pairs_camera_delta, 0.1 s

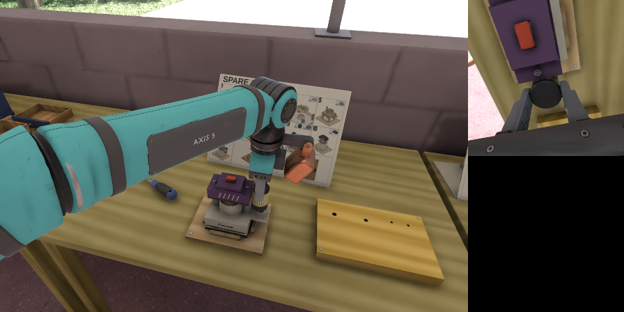R 66 77 650, -1 80 60, 25 -58 77, 40. Camera 1434, 1 -80 -60

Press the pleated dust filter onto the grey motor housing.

position x=+1 y=+3 z=-1 grip=-39
